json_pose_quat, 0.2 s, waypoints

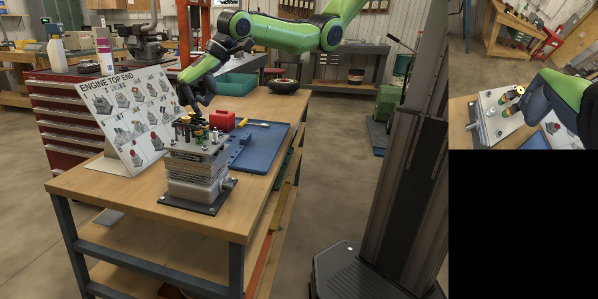R 676 -231 1037, 0 0 -100, 98 -20 0, 0, tips 21 44 80, 18 41 122, 6 43 75, -10 40 66. Base. Camera 969 364 1240, -48 -77 -42, -85 53 -1
{"arm": {"position": [0.676, -0.231, 1.037], "rotation": [0.001, -0.775, -0.633, 0.000], "gripper": 0.000, "thumb": [0.021, 0.044, 0.080], "index": [0.018, 0.041, 0.122], "middle": [0.006, 0.043, 0.075], "ring": [-0.010, 0.040, 0.066]}, "base": [0.000, 0.000, 0.000]}

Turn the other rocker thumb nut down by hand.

{"arm": {"position": [0.679, -0.225, 1.037], "rotation": [0.002, -0.768, -0.640, 0.000], "thumb": [0.021, 0.044, 0.081], "index": [0.016, 0.050, 0.125]}}
